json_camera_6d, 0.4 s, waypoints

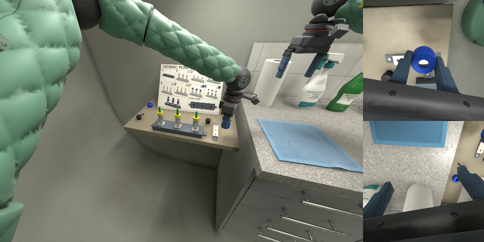R 436 -181 468, 0 81 58, -100 5 -6, 110. L 211 12 574, 0 81 58, -51 50 -70, 38. Camera 428, 0 -81 -58
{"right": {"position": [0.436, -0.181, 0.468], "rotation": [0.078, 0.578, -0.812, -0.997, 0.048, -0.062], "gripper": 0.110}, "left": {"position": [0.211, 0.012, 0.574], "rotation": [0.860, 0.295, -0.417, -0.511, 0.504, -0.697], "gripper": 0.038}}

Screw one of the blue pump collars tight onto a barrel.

{"right": {"position": [0.437, -0.181, 0.467], "rotation": [0.078, 0.578, -0.812, -0.997, 0.047, -0.063], "gripper": 0.110}, "left": {"position": [0.072, -0.068, 0.552], "rotation": [0.999, 0.017, -0.031, -0.035, 0.582, -0.813], "gripper": 0.032}}
